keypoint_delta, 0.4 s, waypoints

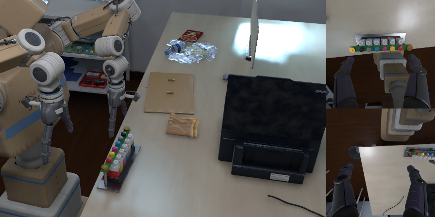R -279 708 900, 0 100 0, 25 0 97, 126, tips 0 -74 146, 0 74 147. L -150 873 1240, 0 100 0, -24 0 -97, 126, tips 0 75 146, 0 -73 146. Base. Camera 1094, 1 55 84, 100 -2 0

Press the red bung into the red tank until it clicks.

done
